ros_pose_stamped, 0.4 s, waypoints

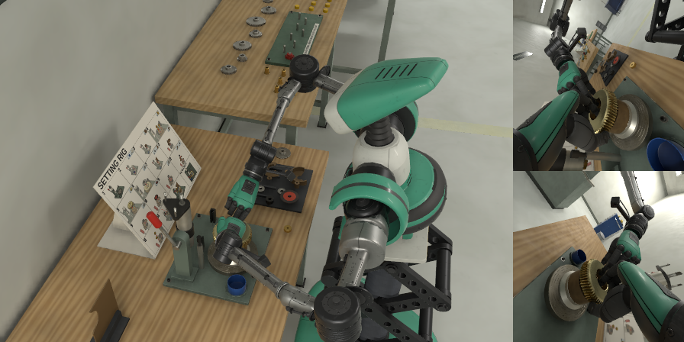R 429 135 118, 33 25 -91, -10 97 22, 18, tips 14 23 124, 15 67 125, 7 45 63, -10 43 56, -22 41 51. L 425 217 121, 34 -23 -91, 6 97 -22, 18, tips 15 -23 124, 16 -68 125, 6 -45 63, -10 -43 56, -22 -42 51. Base. Camera 88 1183 1321, 19 -71 -67, -96 -27 1
right_pose: {position: {x: 0.4286, y: 0.1351, z: 0.1183}, orientation: {x: -0.033, y: 0.977, z: 0.120, w: 0.171}}
right_gripper: {position: 0.0183}
right_thumb: {thumb_x: 0.0140, thumb_y: 0.0231, thumb_z: 0.1245}
right_index: {index_x: 0.0148, index_y: 0.0674, index_z: 0.1254}
right_middle: {middle_x: 0.0067, middle_y: 0.0453, middle_z: 0.0625}
right_ring: {ring_x: -0.0099, ring_y: 0.0432, ring_z: 0.0555}
right_little: {little_x: -0.0216, little_y: 0.0415, little_z: 0.0507}
left_pose: {position: {x: 0.4251, y: 0.2170, z: 0.1206}, orientation: {x: 0.011, y: 0.978, z: -0.114, w: 0.176}}
left_gripper: {position: 0.0184}
left_thumb: {thumb_x: 0.0155, thumb_y: -0.0227, thumb_z: 0.1242}
left_index: {index_x: 0.0159, index_y: -0.0677, index_z: 0.1252}
left_middle: {middle_x: 0.0063, middle_y: -0.0447, middle_z: 0.0625}
left_ring: {ring_x: -0.0100, ring_y: -0.0427, ring_z: 0.0559}
left_little: {little_x: -0.0220, little_y: -0.0418, little_z: 0.0509}
base: {forward: 0.0000, left: 0.0000, turn_left: 0.000}

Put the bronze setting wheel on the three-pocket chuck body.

right_pose: {position: {x: 0.4281, y: 0.1348, z: 0.1177}, orientation: {x: -0.033, y: 0.977, z: 0.120, w: 0.171}}
right_gripper: {position: 0.0230}
right_thumb: {thumb_x: 0.0150, thumb_y: 0.0202, thumb_z: 0.1245}
right_index: {index_x: 0.0148, index_y: 0.0725, index_z: 0.1254}
right_middle: {middle_x: 0.0067, middle_y: 0.0431, middle_z: 0.0699}
right_ring: {ring_x: -0.0099, ring_y: 0.0409, ring_z: 0.0614}
right_little: {little_x: -0.0212, little_y: 0.0400, little_z: 0.0553}
left_pose: {position: {x: 0.4249, y: 0.2171, z: 0.1207}, orientation: {x: 0.011, y: 0.978, z: -0.114, w: 0.176}}
left_gripper: {position: 0.0230}
left_thumb: {thumb_x: 0.0155, thumb_y: -0.0196, thumb_z: 0.1241}
left_index: {index_x: 0.0159, index_y: -0.0712, index_z: 0.1252}
left_middle: {middle_x: 0.0063, middle_y: -0.0441, middle_z: 0.0694}
left_ring: {ring_x: -0.0100, ring_y: -0.0412, ring_z: 0.0617}
left_little: {little_x: -0.0215, little_y: -0.0402, little_z: 0.0556}
